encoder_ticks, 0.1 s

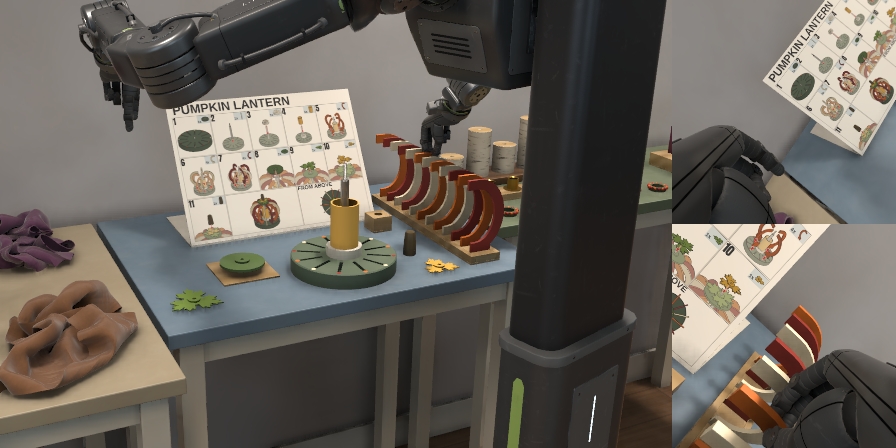R joints 63 63 -107 110 14 -55 100, 461 -302 959, 1 -1 -100, 96 -27 1, 2, tips 13 33 104, 20 48 105, 6 48 105, -8 34 54, -18 33 49. L joints 44 57 -41 85 79 -60 -21, 574 333 1111, 0 0 -100, -82 57 0, 45, tips 13 0 104, 13 -79 105, 6 -37 62, -8 -34 55, -18 -32 50. Torso joints 930. Base. Camera -771 1034 1472, 71 -61 -35, -65 -76 1
2761,2767,826,3295,2207,1427,3190,2,13,33,104,20,48,105,6,48,105,-8,34,54,-18,33,49,2544,2698,1584,3020,2945,1364,1809,45,13,0,104,13,-79,105,6,-37,62,-8,-34,55,-18,-32,50,930,0,0,2048

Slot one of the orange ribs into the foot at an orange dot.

2773,2777,829,3312,2221,1418,3177,0,14,44,100,19,42,103,5,42,102,-8,34,52,-17,33,48,2544,2699,1584,3021,2945,1364,1809,46,13,0,104,13,-79,105,6,-37,63,-8,-34,55,-17,-32,49,930,0,0,2048
